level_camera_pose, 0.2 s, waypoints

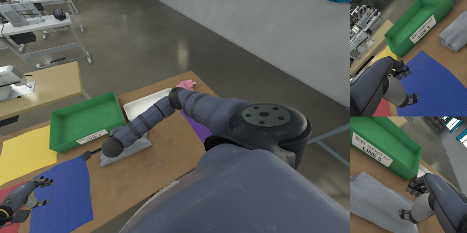R -287 592 247, -4 100 8, -43 -9 90, 45, tips 15 17 124, 21 77 126, 4 77 126, -12 78 122, -28 79 109. L -538 587 12, -2 100 5, 34 5 -94, 50, tips 15 -15 124, 21 -79 126, 4 -79 126, -13 -80 121, -28 -82 110. Base. Head -40 56. Camera 699, 0 83 56, 100 0 0
R428648312496600508457491590045t500500500i500500500m500500500r500500500l500500500 L366647253498600505534505406050t500500500i500500500m500500500r500500500l500500500 B500500500 E500500

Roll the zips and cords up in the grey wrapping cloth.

R427649311497600508457492590047t500495500i500505500m500505500r500505500l500505500 Ll500501500
